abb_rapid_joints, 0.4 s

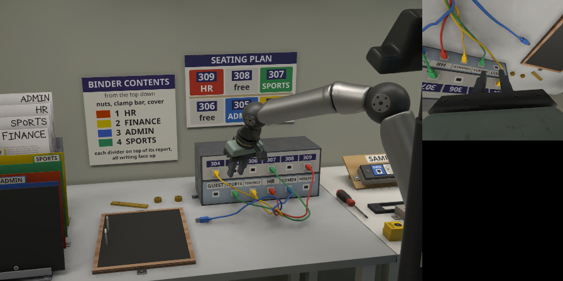R joints -18 23 27 86 -24 49 30, 552 359 148, 41 17 -90, -39 92 0, 28. Torso joints 313. Camera -736 636 625, 95 -15 -27, -16 -99 -1
MoveAbsJ [-17.6,23.4,26.9,86.3,-24.2,49.1,29.6], vmax, fine, tool0;
g_MoveTo 27.7;
Set_torso [312.8];

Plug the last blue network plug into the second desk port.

MoveAbsJ [-22.0,30.3,30.6,83.4,-25.1,48.1,22.2], vmax, fine, tool0;
